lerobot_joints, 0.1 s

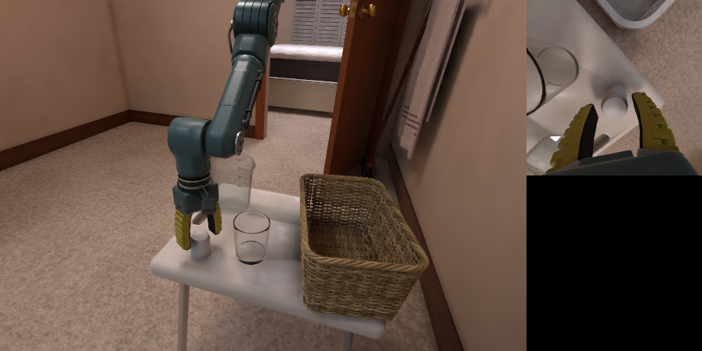R joints -3 11 27 19 0 -57 -57, 380 -37 463, 0 0 -100, 87 -50 0, 58. Torso joints 343. Base. Camera 805 215 871, -86 -23 -46, -28 96 4
{"j1.pos": -3.4, "j2.pos": 11.3, "j3.pos": 26.7, "j4.pos": 18.7, "j5.pos": 0.2, "j6.pos": -56.7, "j7.pos": -56.7, "grip.pos": 64, "t1.pos": 343.1, "forward.pos": 0.0, "left.pos": 0.0, "turn_left.pos": 0.0}

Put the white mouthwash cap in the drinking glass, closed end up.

{"j1.pos": -3.4, "j2.pos": 11.2, "j3.pos": 26.7, "j4.pos": 18.7, "j5.pos": 0.2, "j6.pos": -56.7, "j7.pos": -56.7, "grip.pos": 37, "t1.pos": 343.1, "forward.pos": 0.2, "left.pos": 0.0, "turn_left.pos": 0.0}
